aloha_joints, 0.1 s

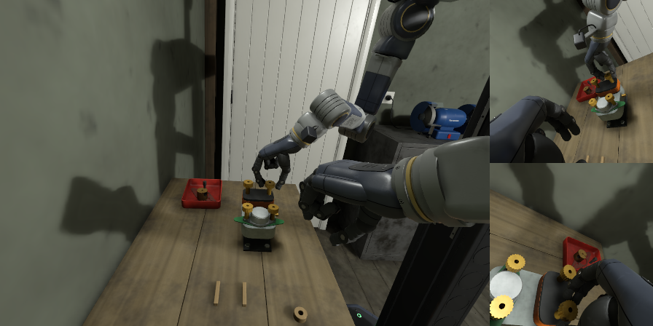R joints 9 11 -56 96 -25 -89 68, 426 -44 134, -1 0 -100, 92 -39 -1, 28, tips 15 25 124, 24 69 125, 6 68 125, -10 40 59, -22 41 53. L joints 86 18 -58 101 71 -97 -70, 397 246 226, 15 -27 -95, -48 82 -31, 32, tips 15 -23 124, 24 -70 126, 7 -70 125, -10 -40 66, -21 -39 60. Torso joints 785. Base. Camera 534 518 430, -6 -92 -39, -100 4 6
[1.507, 0.316, -1.009, 1.768, 1.247, -1.691, -1.222, 0.33, 0.015, -0.023, 0.124, 0.024, -0.070, 0.126, 0.007, -0.070, 0.125, -0.010, -0.040, 0.066, -0.021, -0.039, 0.060, 0.153, 0.200, -0.972, 1.678, -0.433, -1.557, 1.184, 0.29, 0.015, 0.025, 0.124, 0.024, 0.069, 0.125, 0.006, 0.068, 0.125, -0.010, 0.040, 0.059, -0.022, 0.041, 0.053, 0.785, 0.000, 0.000, 0.000]

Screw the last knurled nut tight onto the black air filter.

[1.506, 0.318, -1.009, 1.766, 1.248, -1.690, -1.222, 0.33, 0.016, -0.023, 0.124, 0.024, -0.070, 0.125, 0.007, -0.071, 0.125, -0.010, -0.041, 0.065, -0.021, -0.039, 0.059, 0.342, 0.053, -0.953, 1.775, -0.325, -1.282, 0.630, 0.29, 0.015, 0.025, 0.124, 0.024, 0.068, 0.125, 0.006, 0.069, 0.125, -0.010, 0.041, 0.062, -0.021, 0.040, 0.059, 0.785, 0.000, 0.000, 0.000]
